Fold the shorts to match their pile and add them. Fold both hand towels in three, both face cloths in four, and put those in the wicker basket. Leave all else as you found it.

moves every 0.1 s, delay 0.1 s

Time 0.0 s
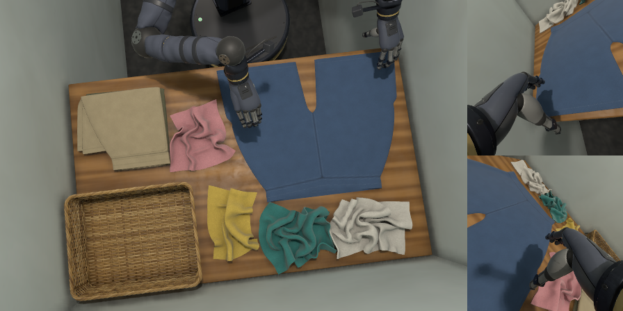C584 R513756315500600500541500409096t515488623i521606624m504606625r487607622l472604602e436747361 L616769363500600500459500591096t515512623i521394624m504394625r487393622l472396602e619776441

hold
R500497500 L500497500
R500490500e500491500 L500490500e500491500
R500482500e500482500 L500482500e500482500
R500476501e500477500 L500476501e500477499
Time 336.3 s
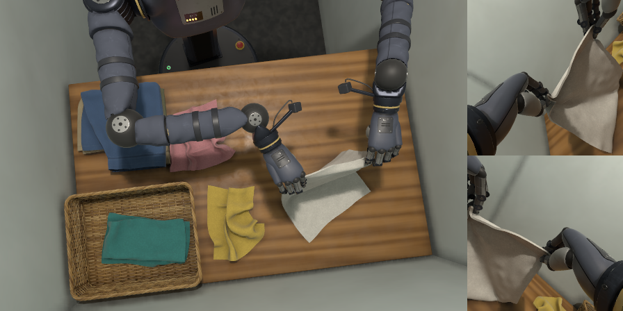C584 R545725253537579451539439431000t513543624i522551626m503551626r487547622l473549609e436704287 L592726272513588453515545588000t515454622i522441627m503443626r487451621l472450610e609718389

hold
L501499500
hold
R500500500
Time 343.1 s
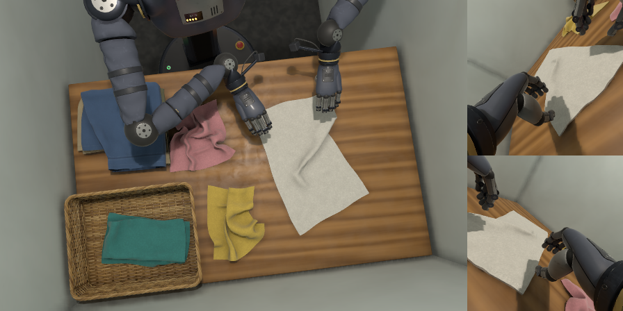C584 R525772304532586461542450424045t515517624i521577625m504577625r487578622l472580610e437733291 L573772322516595472506527596045t515483624i521423625m504423625r487422621l472421609e608709425

R504476481506498505500t500496500i500503500m500503500r500503500l500503500e490478492 L507476484502493503500t500504500i500497500m500496500r500497500l500496500
R506482473509498508500t500496500i500503500m500503500r500503500l500503500e489478493 L510482478503489504500t500503500i500497500r500497500l500497500
R509486467510498508500i500503500m500503500e489479494 L512487474504488505500t500503500i500497500m500497500r500497500l500497500
R509489465509497507500t500497500i500503500m500503500r500503500l500502500e489481495 L513489472504489504500t500503500i500497500m500497500r500497500l500498500
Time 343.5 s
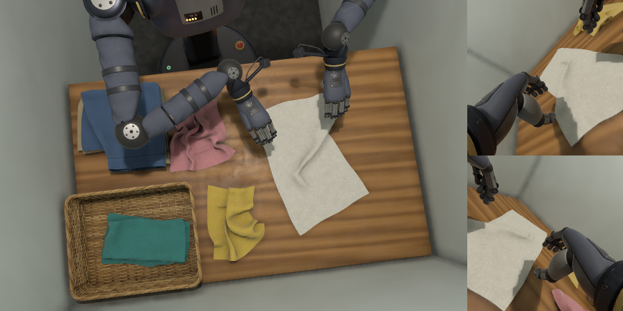C584 R527763295524592470548462421054t515512624i521581625m504581625r487582622l472584610e434725288 L576763315514596477494524597054t515487624i521419625m504419625r487418621l472416609e609712420

R509490465508497506500 L513490471503491503500
R509490466507498506500t500498500i500502500m500502500r500502500l500502500 L513492473503492503500t500502500i500498500r500498500l501499500
R507492472506499505500m500501500 L511494478502493502500
R505495480504499503500 L508496484501495502500
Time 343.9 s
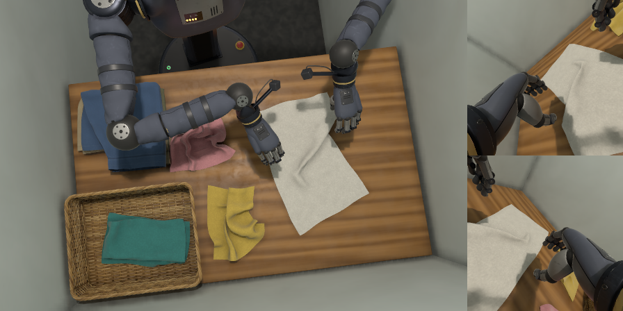C584 R530759281516597482554476419059t515510624i521584625m504584625r487584622l472587610e431718287 L581759303511598484479518596059t515490624i521416625m504416625r487416621l472414609e610721407

R503498490 L504497491
L502498498500499500500
R500499500
hold
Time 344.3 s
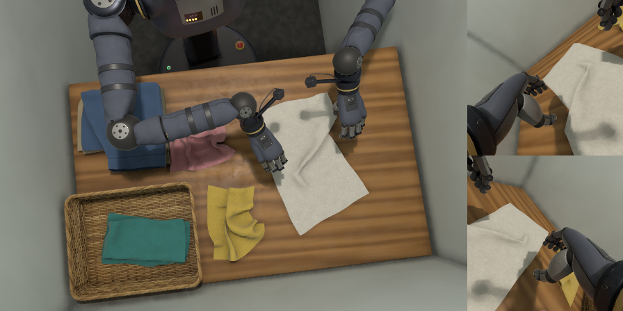C584 R531758277514598485555479419060t515510624i521584625m504584625r487585622l472587610e431716287 L583758300511598485476517596060t515490624i521416625m504416625r487415621l473413609e610723402

R500500499t500501500i500499500m500499500r500499500l500499500 L500501499t500499500i500501500m500501500r500501500l500501500
R503504494501500500500 L501504494500499500500
R507508487502500501500e506501501 L503508488501498501500
R512513479502500501500e511502502 L506513481501497503500
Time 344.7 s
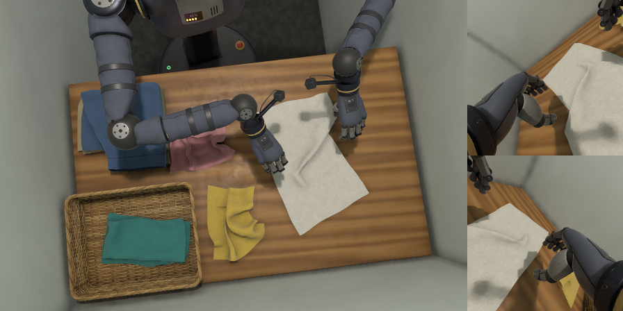C584 R532759276514598486555480419059t515510624i521584625m504584625r487584622l472586610e432717287 L583759299511598485475517595058t515490624i521416625m504417625r487416621l473414609e610723402

R516516472503500501500e512503502 L508516475501497504500
R517518470504500501500 L509518473502496504500e495511475
R517517470504500501500 L509517472502496504500
R517517470504500501500 L509517473501495504500
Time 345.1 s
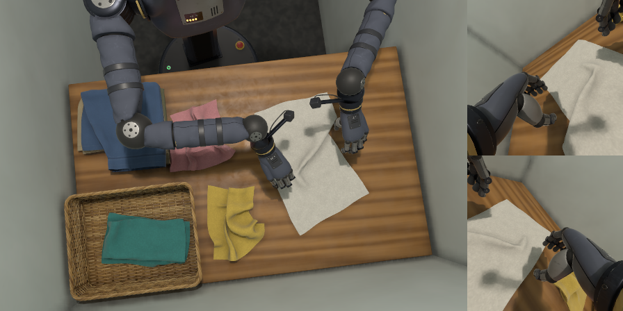C584 R539766264512599491555486418058t515510624i521584625m504583625r487584622l472586610e437718288 L587766288505599489469513594058t515490624i521417625m504417625r487416621l473414609e608728393

R516519471504500501500 L508519474502495505500
R516521472505500501500 L508521475502494506500
R515523474506500501500 L508522477502493507500
R510521483505500501500 L505521486502494505500
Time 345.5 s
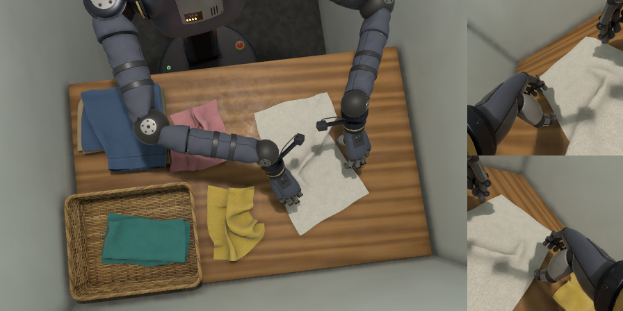C584 R546775252510600499556493417058t515510624i521584625m504583625r487584622l472586610e447721291 L590775277498600492461506592058t515490624i521417625m504417625r487416621l473414609e605733382

R504519492503500501500 L502518494501496503500
R501516498 L500516499
R500514500 L500514500
R500515501 L500514501500500500500
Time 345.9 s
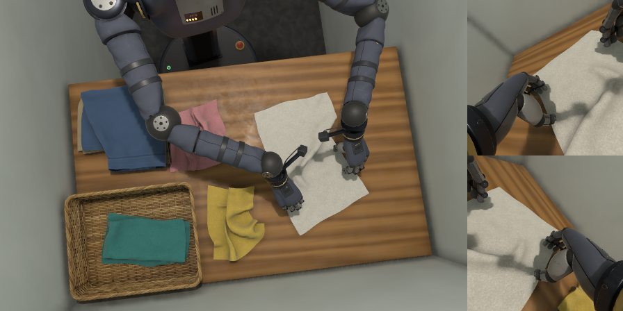C584 R548783249509600503556498417058t515510624i521584625m504583625r487584622l472586610e454725294 L591783274494600493456503590058t515490624i521417625m504417625r487416621l473414609e602737379

R499514500 L500514500
R499511500 L500511500
R500508500 L500508500
R500504500
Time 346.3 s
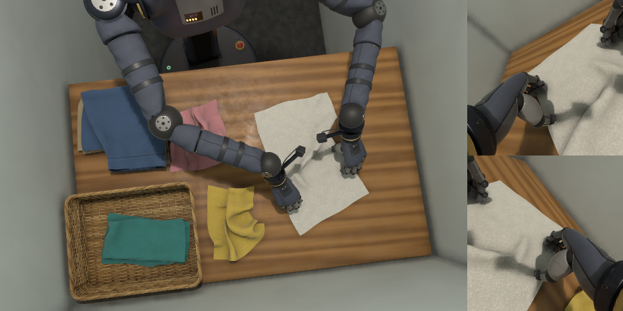C584 R548788249509600503556497417058t515510624i521584625m504583625r487584622l472586610e455728295 L591788274494600494456503590058t515490624i521417625m504417625r487416621l473414609e601739379

hold
L500502500t501500500
Rt501500500
Rt501501500i500499500r500497500l501497500 Lt501499500i500501500r500503500l500503500
Rt501509500i500495500m500498500r500494500l501494500 Lm500501500r500502500l500501500
Rt501518499i500490500m500495500 Lt501496500i500504500m500504500r500504500l500503500
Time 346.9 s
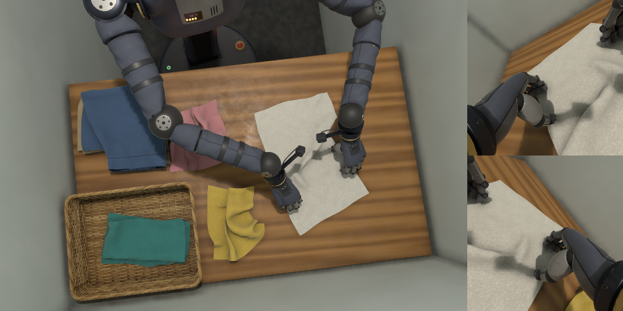C584 R548788249509600502556497417058t515510624i521583625m504583625r487583622l472586610e455729296 L591788274494600493456503590058t515489624i521417625m504417625r487417621l473415609e601740379

Rt503533493i499483498m500491499l500496500 Lt501483498i499509499m500505499r500505500l500504500
Rt504544484i499476495m500485497r500496500l500496500 Lt503465493i499518498m500509498
Rt503533487i499480495m500486497r500493500l500493500 Lt504454484i499524495m500513497r500505500l500505500
Rt501515494i500489497m500489498r500492500l500493500 Lt504463485i500522495m500515497r500507500l500507500
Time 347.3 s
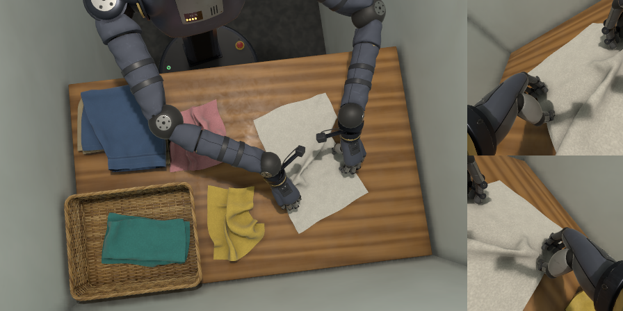C584 R548788249509600502556497417016t517540619i520566623m504575624r487578622l473579610e455729296 L591788274494600493456503590036t516475623i521426624m504422624r487422621l473420609e601740379

Rt499496503i500498500m500497500r500495500 Lt502484493m500512498r500510500l500510500
R500500501499500500500t498480509i501506502m500502502r500499500l500499500 L500499500499500500500t501494499i500511498m500507500r500509500l500509500
Rt497471510i501511503m500506503r500501500l500502500 Lt499502502i499507499m500502501r500504500l500504500
Rt498477508i501508503m500503503r500499500l500499500 L500500500t498514506i500500501m500498502r501500500l499500500
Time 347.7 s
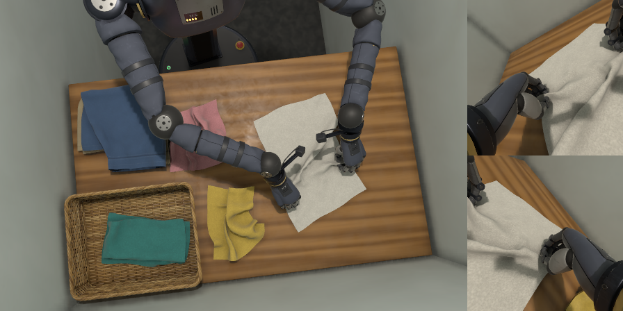C584 R548789249509600502556497417001t517548617i520561623m504567623r487571622l473573610e455729296 L591788274494600493456504590001t518451616i521436624m504435623r487432622l473430609e601740379

R499501500500500499500t498483504i500505502 Lt498523507i500495501m500496502r500497500l500497500
Rt499493502i500499500m500499501r500496500 Lt498520506i500496501m500499501r501500500l500500499
Rt500506499i500496499m500499500r500494500l500494500 L500500500499500499500i500497501m500499501r500501500l500501500
R500502500500500500500t501518496i500491498m500497499 Lt499502502i500502501m500503501r500504500l500504500
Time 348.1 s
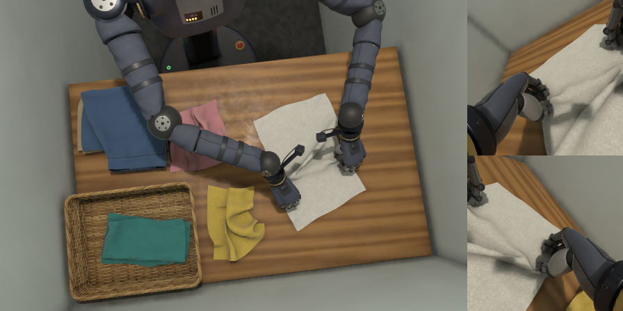C584 R548788249510600501556495417025t515528624i521569626m504568625r487570622l473572610e454729295 L591788274494600492456504590022t516470623i521433625m504433625r488431622l472429609e601740379

Rt503531488i499485496m500493498 Lt501486496i500507498m500502499r500505500l500505500
R500502500499500499500t505537480i499480493m500489496r500498500l500498500 Lt503468488i500516495m500508497r500505500l500505500
Rt504528483i499483493m501489496r500497500l500497500 L500502500499500500500t506457477i499523491m501512495r500505500l500505500
R500501500499500499500t503517491i500486495m501493498r500496500l500496500e498498499 Lt504469482i499517493
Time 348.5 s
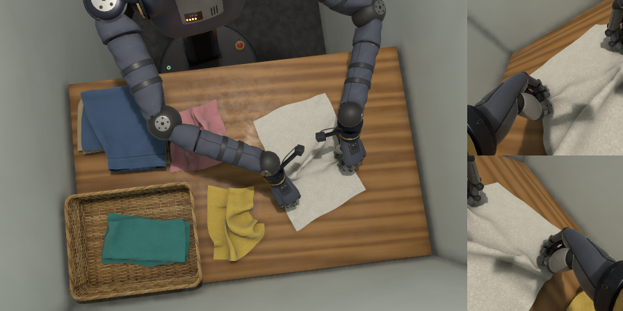C584 R548789249510599500556495417000t517552617i521559623m504561623r487564622l473566610e454729295 L591788274494600492456505590007t516460621i521440623m504436624r488436622l472434609e601740380

R500500500t499481509i500504502m500504504l500496500 L500500501499500499500t504472484i499517493
R500500500499500500500t499485509i500502502m499502504r500495500l500494500 L500500500499499499500i500518493m500509497r500502500l500502500
Rt499487508i499500502m499500503r500495500l500494500 Lt505471483i500519492r500503500l500502500
Rt499498503i500498501m500498502r500494500l500494500 Li499521492m500510497l500503500
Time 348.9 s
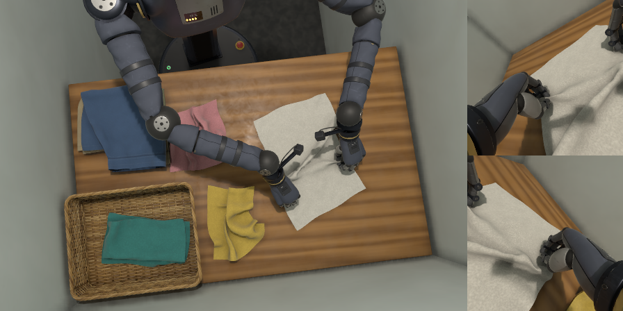C584 R548789249511599499556493417000t516544622i521561624m504558624r487561622l472562610e453729295 L591788274496599490456507589001t516455620i521440624m505439624r488440622l472438609e601740380

Rt500502501i500496500m500496501r500494500l500494499 Lt504470482m500511496r500503500l500503500
Rt500504500i500494500m500495500r500494500l500494499 Li499522491
Rm500495500r500494500l500494500 Lt505469481i500523490m500511495r500502500l500502500
Rt500504500i500495500m500495500r500494500l500495500 Lm501512495r500502500
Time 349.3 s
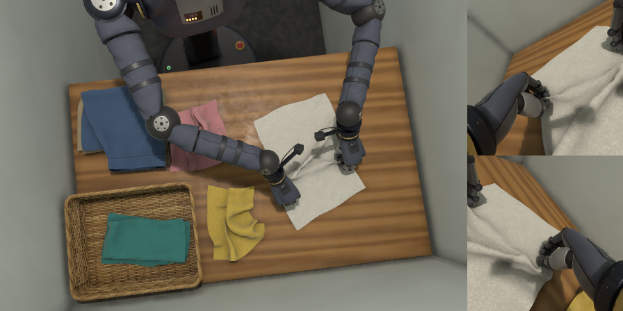C584 R548788249511599498556493417000t515544625i521557625m504555625r487554622l472554609e453729295 L591788274496599490455507589000t516455621i521440625m504440624r488443622l472441609e601740380

Ri500493499m500495500 Li492521491r500502500l500502500
Ri500493499m500495500r500497499 Li494521491r500502500
Ri500493498m500496500 Li496522490
Rt501514495i499491497m500497498 Lt508472482i500524489
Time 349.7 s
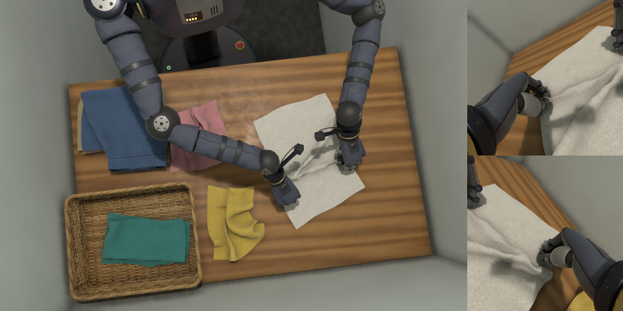C584 R548788249511599498556492417000t515544625i521554627m504550626r487548622l472549609e453729295 L591788274495599490455507589000t512452619i519440625m504440624r488445622l472443609e601740380

Rt503531486i498483493m501493496 Lt508471482m501513495
Rt506545473i497476487m501489493
Rt508545471i498472486m502488493 Li497523490r500501500
Ll500501500
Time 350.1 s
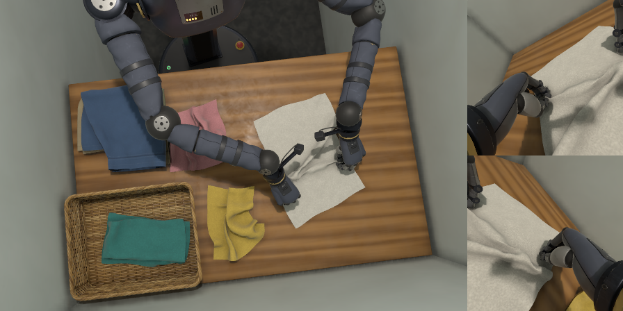C584 R548788249511599498556493417000t514548624i520554627m505548625r487547621l472549609e453729295 L591788274496599490455507589000t514452620i523442625m504440625r488445622l472444609e601740380

Rm500488493 Lm500514494
Rt508540474 Lt509470481i500524489r500501500
Rt509537475i497474486m503490494
Rt508537475
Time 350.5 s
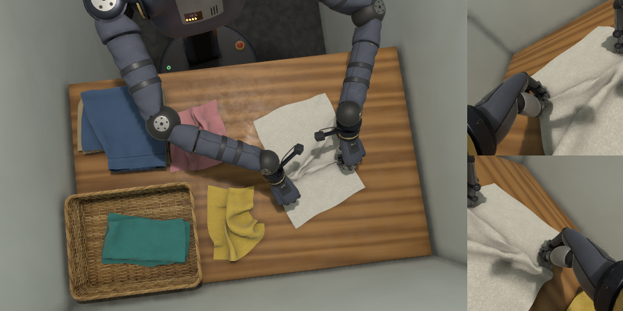C584 R548788249511599498556493417000t513554622i522553626m503547624r487547621l472549609e453729295 L591788274496599490455507589000t511452620i519441625m502440625r488446622l472444609e601740380

Ll501501500
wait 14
Lm502514494
Lr500501500
hold
hold
hold
hold
hold
hold
Rt507528481i497478489m502492495r500502501l500502500
R500502499501500500500t504512493i498487494m502496498r500503501l500503500
R501501499501500501500t502484502i500504499m501510501r500508500l500512500
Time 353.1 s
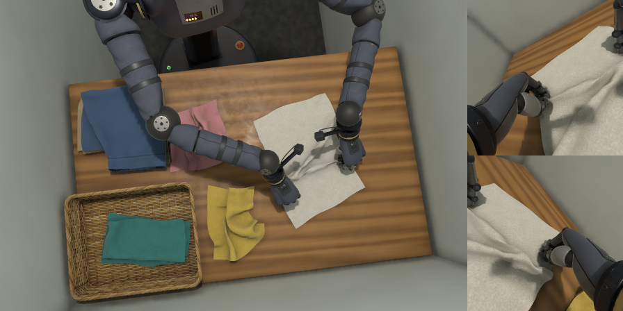C584 R548788249511599498556493417000t513556621i522552626m503547624r487547621l472549609e453729295 L591788274496599490455507589000t511452620i520442625m502440625r488447622l473445609e601740380

R501501499t502485503i499503500m501505501r500505500l500504500
R501501498501501501500t501478504i499509500m500513501r500512500l500510500
R501501498501501501500t501482505i499505500m501511502r500505500l500502500
R501501498501500501500t501475505i499514499m501518502r500514500l501508500
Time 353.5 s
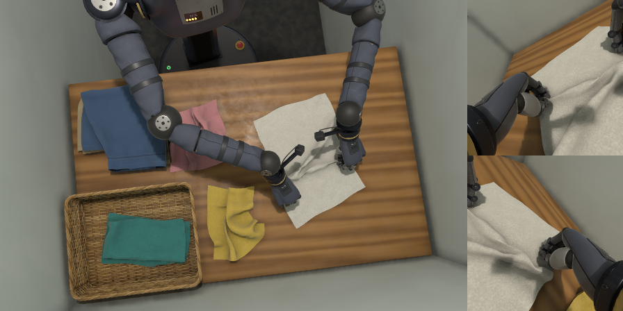C584 R548789248510600500555494417000t514554619i522554625m504549623r487554621l472557609e455728295 L591788274496599490455507589000t511452620i520442625m502440625r488447622l473445609e601740380

R501500499501500501500t500483505i498508500m501511503r500504500l500503500
R501501498t500483501i498516499m500516501r500510500l500509500
R501501499501500501500i499506500m500511501r500503500l500506500
Rt500477500i500509501m500520500r500511500l500512500
